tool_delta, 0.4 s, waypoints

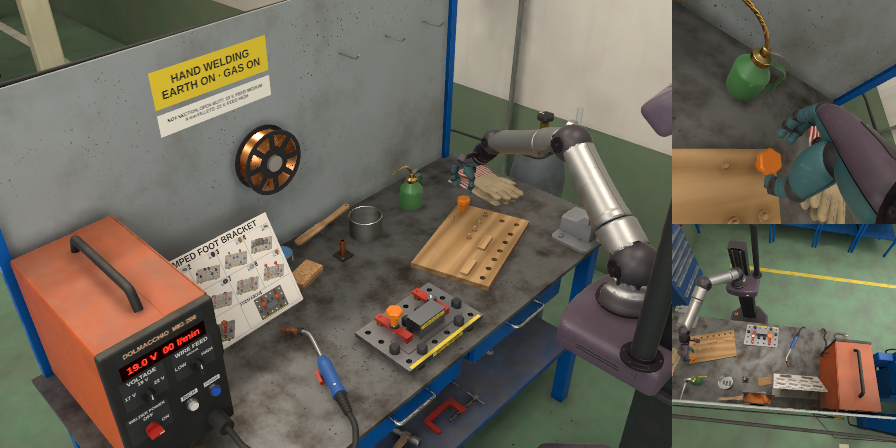R 366 1207 1948, 0 100 -1, -50 1 87, 49, tips 15 15 124, 24 79 125, 6 79 125, -10 40 66, -21 39 59. Base. Camera 1332, -3 57 82, 100 5 0

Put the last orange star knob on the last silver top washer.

R483512533499501501499t500500500i500500499m500500500r500500500l501500499 B500500500
